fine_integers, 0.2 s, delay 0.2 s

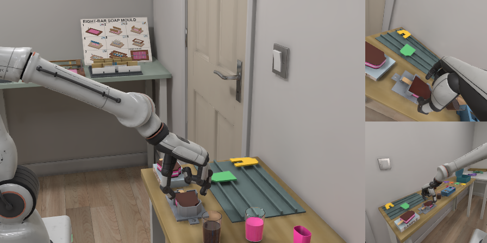R 514 7 928, 2 -3 -100, 100 2 2, 43, tips 21 22 172, 22 112 176, 9 61 101, -14 58 88, -31 57 79. Base. Camera 247 -1126 1538, 21 92 -33, 98 -22 0
51356,704,92843,21800,22177,-88,4336,2091,2217,17199,2162,11232,17560,881,6134,10083,-1379,5792,8769,-3103,5669,7905,0,0,0

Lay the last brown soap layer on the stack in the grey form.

51435,-751,99953,21792,22184,-106,7487,2220,97,17680,2112,13254,17787,881,6158,10524,-1448,5800,9250,-3083,5663,8249,-4,1,0
